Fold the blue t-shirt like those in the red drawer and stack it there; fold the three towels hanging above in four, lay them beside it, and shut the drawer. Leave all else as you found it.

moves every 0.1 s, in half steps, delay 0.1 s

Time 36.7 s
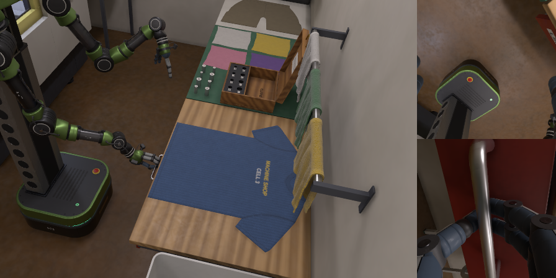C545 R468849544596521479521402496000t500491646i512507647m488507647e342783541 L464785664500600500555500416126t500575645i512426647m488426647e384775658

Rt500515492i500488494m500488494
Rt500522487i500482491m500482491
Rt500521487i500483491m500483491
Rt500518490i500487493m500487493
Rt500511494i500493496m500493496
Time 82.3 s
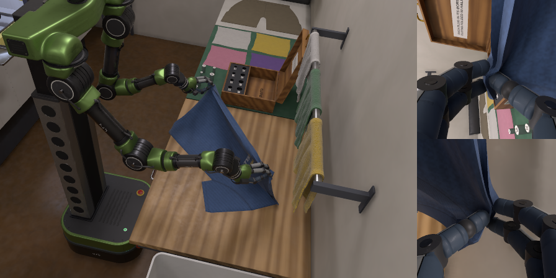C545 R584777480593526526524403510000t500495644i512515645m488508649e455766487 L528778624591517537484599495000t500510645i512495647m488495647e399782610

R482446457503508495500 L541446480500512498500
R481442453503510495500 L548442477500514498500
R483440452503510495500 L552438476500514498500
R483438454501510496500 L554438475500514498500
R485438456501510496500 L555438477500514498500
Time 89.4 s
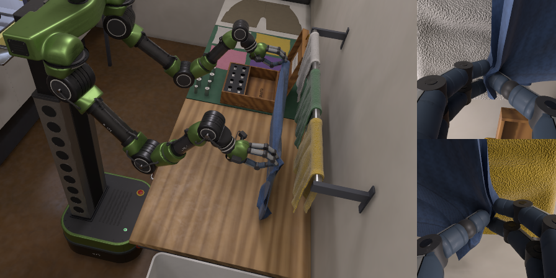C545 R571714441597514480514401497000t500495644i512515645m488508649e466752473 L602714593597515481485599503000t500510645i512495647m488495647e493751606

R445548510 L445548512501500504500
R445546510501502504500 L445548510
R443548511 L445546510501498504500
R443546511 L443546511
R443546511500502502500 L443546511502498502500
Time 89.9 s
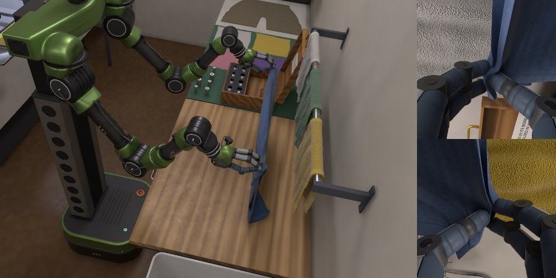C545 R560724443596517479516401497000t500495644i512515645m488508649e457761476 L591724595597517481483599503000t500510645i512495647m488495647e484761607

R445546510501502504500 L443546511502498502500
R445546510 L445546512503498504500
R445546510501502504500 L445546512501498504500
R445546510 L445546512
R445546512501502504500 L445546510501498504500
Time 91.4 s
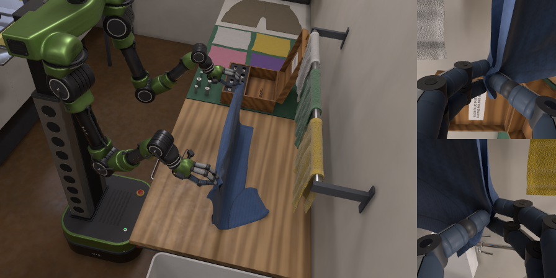C545 R526755450593525475525403495000t500495644i512515645m488508649e422782490 L558755602596526487474597505000t500510645i512495647m488495647e447781608

R445548510501504508500 L445548512503498506500
R445546512501504508500 L445548512503496507500
R447548512500504508500 L447548510503496507500
R447546510500504508500 L447548510503496507500i500520489
R447548510500504508500 L447548510503496507500
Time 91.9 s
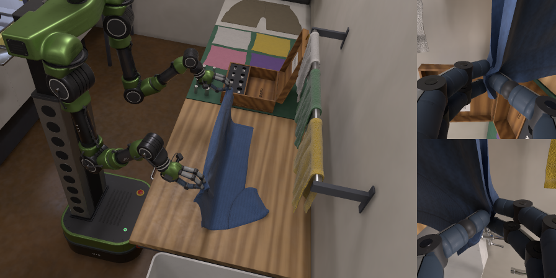C545 R515765452591530473530405494000t500495644i512515645m488508649e410784495 L547765604595531489470595507000t500510645i512495647m488495647e433784609

R445548512501504508500 L447548510504496509500
R447548512502504510500 L447548510504496509500
R447548510500506510500 L447548510504496509500
R447550510500506512500 L447548512504494509500
R447550510500506512500 L447550510504494509500
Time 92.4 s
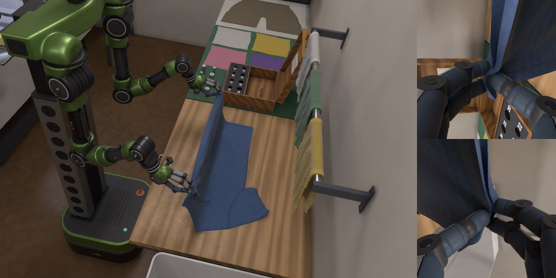C545 R506775454589536470535407493000t500495644i512515645m488508649e397785501 L537775606593536493464593508000t500510645i512495647m488495647e419785608

R449550512500506512500 L447550510504494511500
R449550512500506512500 L449550510504494511500
R449550512498506513500 L449548512505494513500
R449550510499506515500 L449548510507496513500
R449550510499506515500 L449548510507496513500
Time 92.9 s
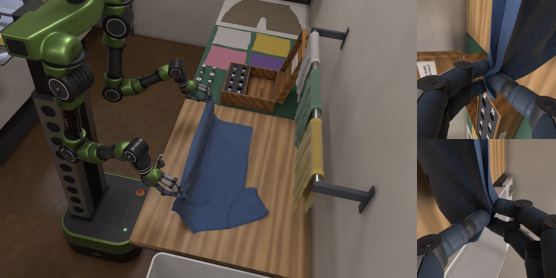C545 R494787457583544466544411491000t500495644i512515645m488508648e386784507 L525787609589545498456589509000t500510645i512495647m488495647e407784608

R449548510501506514500 L449550510507496513500
R449548510501508516500 L449550512507494515500
R447548512499508516500 L447550512507494515500
R447550512499506516500 L447548510505494515500
R447548512499504516500 L447548510505496517500
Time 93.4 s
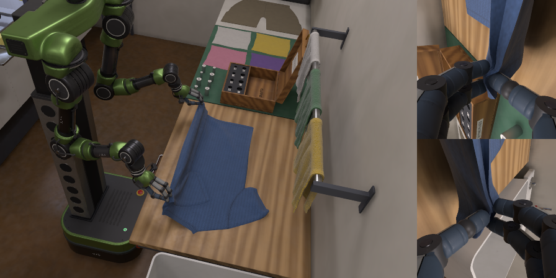C545 R484796459577552463552415489000t500495644i512515645m488508648e377781510 L516796611585553503448584511000t500510645i512496647m488495647e397782609

R449548510499504518500 L447548510505496517500
R449548510500506520500 L449548510507496517500
R449548510500506520500 L449548510507496517500
R447546510502506520500 L449546512508496519500
R451544509502504520500 L451544511506498519500
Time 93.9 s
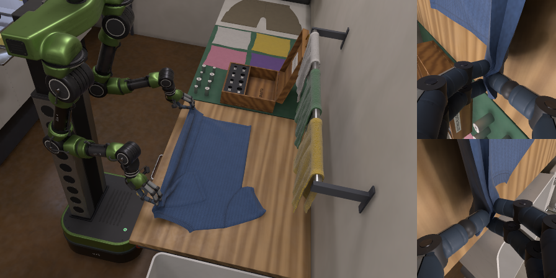C545 R474807461568561460562423487000t500494644i512515645m488508648e369779512 L505807613578562508438577513000t500510645i512496647m488495647e389779610

R455540509501504518500 L455540511506498519500
R463532507501502516500 L461534507505498517500
R471526506501502514500 L471526506505498513500
R480516504 L482516503
hold
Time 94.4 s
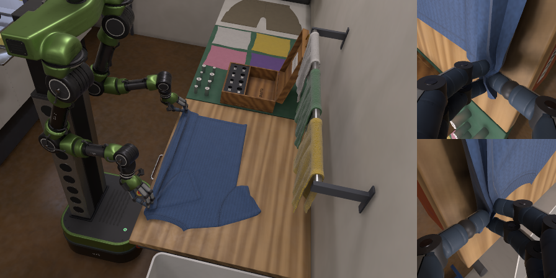C545 R464815463558570459572432485000t500494644i512515645m488508648e365777513 L496815615569571512428567515000t500510645i512496647m488495647e385778611

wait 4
Rt500521488i500487495m500478488 Lt500477487i500518490m500519489
R498500500t500509494i500493497m500490493 L498500500t500489494i500507495m500507494
Rt500491500i500503500m500506497 L496500501t500505499i500490499m500491498
Rt500482502i500507502m500514499 Lt500514501i500483500m500483500
R496500501t500480502i500509502m500516499 L494500503t500516502i500482500m500483500
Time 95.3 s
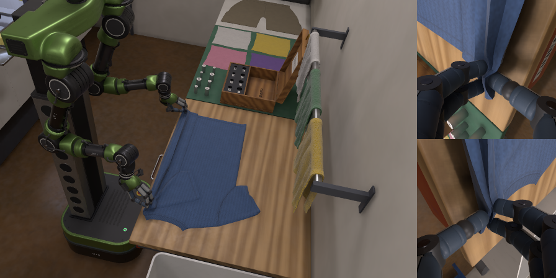C545 R463816463557571459572433485004t500491643i512515645m488510646e365777513 L495816615568572512427567515003t500511644i512491646m488491646e385777611

R496502501498500502500t500487502i500506502m500512501 Lt500513502
R496502501t500495500m500505500 L494500501t500504500i500495500m500495500
R496502501
Rt500501500 L496500501t500499500i500501501
R496500501 L496500501t500499500m500501500
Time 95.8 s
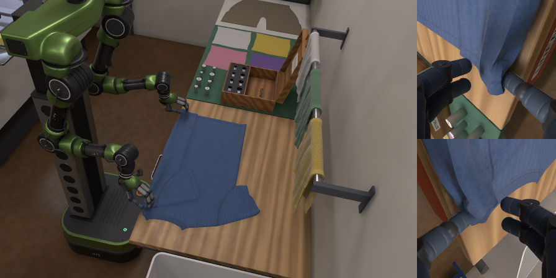C545 R463816463557571458573433485030t500476645i512523647m488523647e364777513 L494816615568572512427567515031t500524645i512477646m488477646e384777611

hold
R498500500
L498500500
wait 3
L500500500
R502500500 L502502500
hold
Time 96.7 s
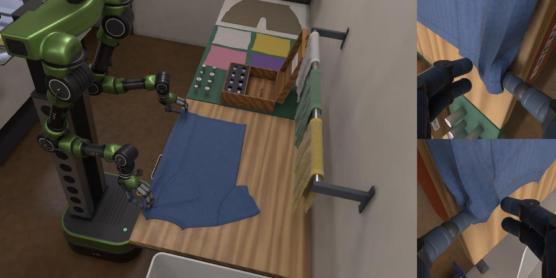C545 R462816463556571458573433485029t500476645i512523647m488523647e364777513 L493816615568572512427567515029t500524645i512478647m488478646e383777611

hold
R500500500
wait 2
R494500501 L494498501
R488500502500502498500 L490498502
R482498503 L482498503502498498500
R476496504497502496500 L476496504501498496500
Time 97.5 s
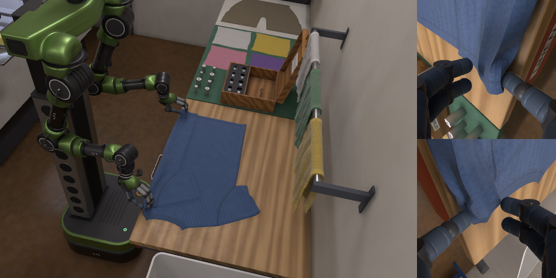C545 R462817463557571458573433485029t500476645i512523647m488523647e363776514 L493816615568572512427567515029t500524645i512478647m488478646e383777611

R471494508497502496500 L470494504501498496500
R469492508495502497500 L469490506501498496500
R469488508495504495500 L469488506503496495500
R471484506 L472484505503496493500
R474478505497504494500 L476478503
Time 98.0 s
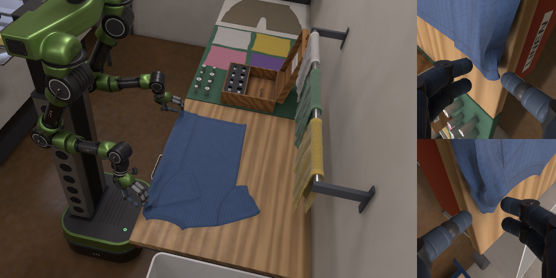C545 R456815465557569456571431485029t500476645i512523647m488523647e356773516 L488815616570570514429569515029t500524645i512478647m488478646e376773611

R478474504 L480474504501498494500
R484474503497502496500 L484472503
R488474502497500496500 L488474502
R494478501 L492478501500498498500
R496482501500500498500 L496482501
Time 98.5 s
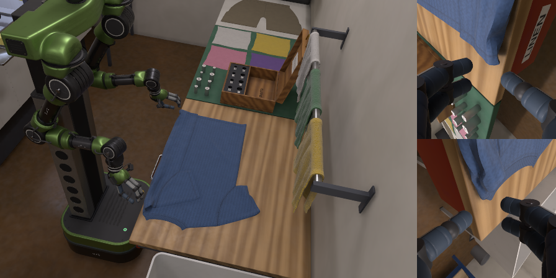C545 R452811465558566453569429485029t500476645i512523647m488523647e351769517 L484811617572567516431571514029t500524645i512478647m488478646e370770613

R498488500 L498488500500500498500
hold
hold
hold
hold
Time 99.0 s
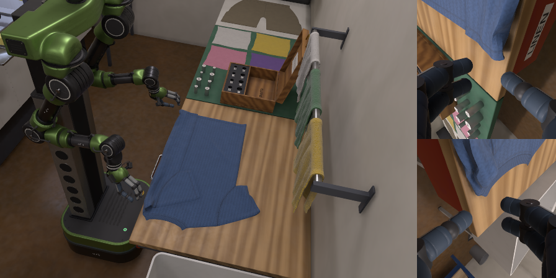C545 R451808465559565453568428486029t500476645i512523647m488523647e350769518 L483807617573566516432572514029t500524645i512478647m488478646e369769613

R509498496501506496500t500499500i500501500m500501500 L511498502500494498500t500501500i500499499m500499500
R520494490501512494500 L521494504497486494500
R535490483502520489500 L534490508492478491500i500499500
R545488477503526485500t500499500 L545488510490472490500
R554486471507530482500 L551488511487468486500
R559486470506534480500 L557486512487464484500
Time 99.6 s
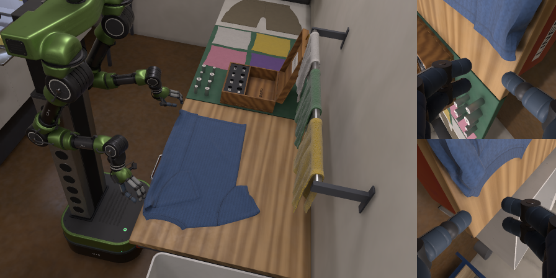C545 R456806463558563448562425479031t500476646i512524647m488524647e354772515 L487806618574564522434575505031t500525645i512476647m488477646e373772612

R563486470508536480500 L560488513487460484500
R564488472508536478500 L560488513485458485500
R564490472510536480500 L557490512483458487500
R562490472510536480500 L557492511483460487500
R562490474510536480500 L555492512483460487500
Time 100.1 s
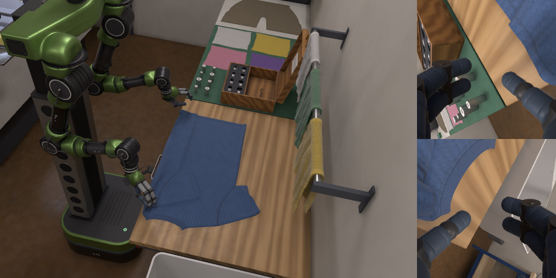C545 R469804457552558437543419461031t500475646i512524647m488524647e368779510 L500804621572559536445581479031t500525645i512476647m488477646e386778611

R561492476510538480500 L555492512483460487500
R561492478513538481500 L553492510481460487500
R561492480513536481500 L552490508481460487500
R560490482515536481500 L550490507481460487500
R560490484515536481500 L550490507481460487500
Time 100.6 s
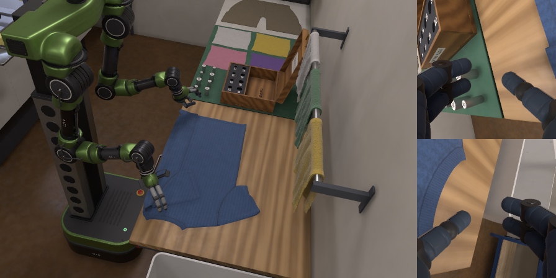C545 R482802451542557429519418445031t500475646i512524647m488524647e384783505 L511802624565558549462581455031t500525645i512476647m488477646e400782610

R560490484515536481500 L548492505480460490500
R559490487515536483500 L547490503480460490500
R559490489517536483500 L547490501478460490500
R559488491517536483500 L547490499478462490500
R560488495519536482500 L545490500478462490500
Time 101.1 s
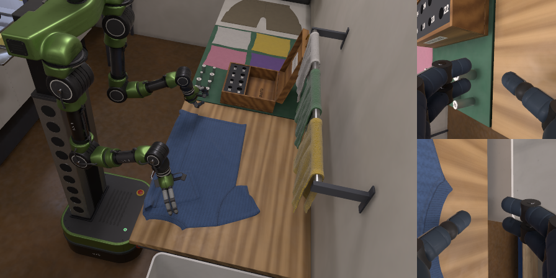C545 R494801448530560426492424435031t500475646i512524647m488524647e399785500 L521800625554561558484575436031t500525645i512476647m488477646e414785609

R560488497519536484500 L544490498478462492500
R558490497519536484500 L544490496476462492500
R559490499519536484500 L546488493476460492500
R559490501522536486500 L545488489476460492500
R560488505522536486500 L544488487476462492500
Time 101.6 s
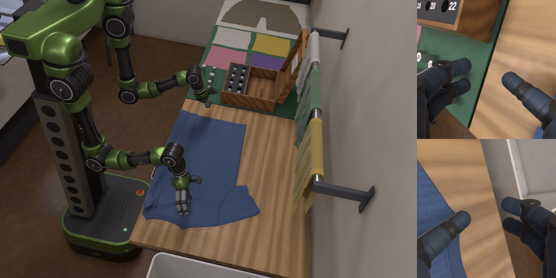C545 R507799447518567428466436431031t500475646i512524647m488524647e414784496 L531799624540568561509563423031t500525645i512476647m488477646e428785608

R561488509522534486500 L544488487475462495500
R561488511522534486500 L544490485475462495500
R561488513524534485500 L544488485475462495500
R562488515524534485500 L544488484475464495500
R562488517526534487500 L545488481473464495500
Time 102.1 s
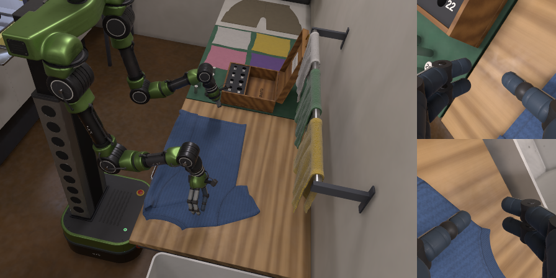C545 R520797448507577436443451434031t500475646i512524647m488524647e429780492 L540797621526578557534548419031t500525645i512476647m488477646e442783607

R563488521526534487500 L545490477473464495500
R563488523526534489500 L544490475471464495500
R562490525526534489500 L546490473471464497500
R562490527526534489500 L546488473471464497500
R562488527528534488500 L545488471471464497500
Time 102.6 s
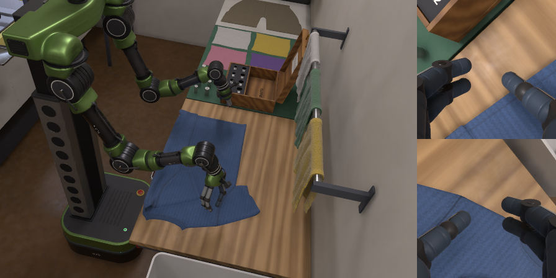C545 R533795453500587451424468444032t500475646i512524647m488524647e442774490 L550796616515588546556531423031t500525645i512476647m488477646e454779607

R563488529528532488500 L545488469471464497500
R563488533528532488500 L545488467469466500500
R564488535529532490500 L546488465469466500500
R564488537531532490500 L546490465469466500500
R562490537531532492500 L546490465469466500500
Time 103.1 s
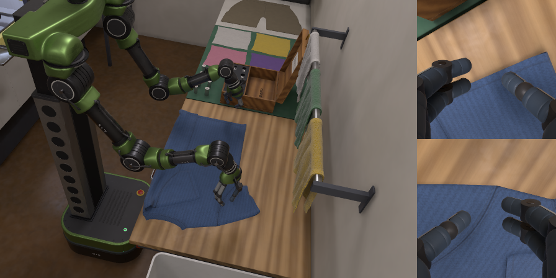C545 R547794460497595470410484459032t500475646i512524647m488524647e453767488 L560794609505596529575516435031t500525645i512476647m488477646e465774607

R562490537531530492500 L546490463469468500500
R558490538529528492500 L542490464469470500500
R551490535527526493500 L538490466471472499500
R542492531523522494500 L533492471476476501500
R533492524519518494500 L526492479482482501500
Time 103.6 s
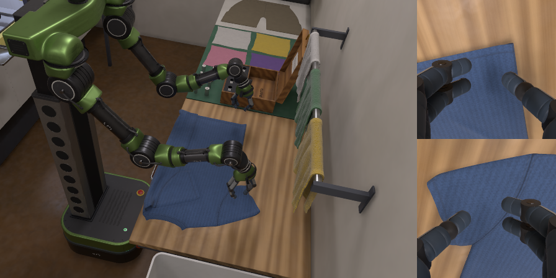C545 R559792467497599490403495476032t500475646i512524647m488524647e462760486 L568792602500599510587505450031t500525645i512476647m488477646e473769607

R519494517 L515494485490488500500
hold
R500498502 L499498496498498498500
L498498500
hold
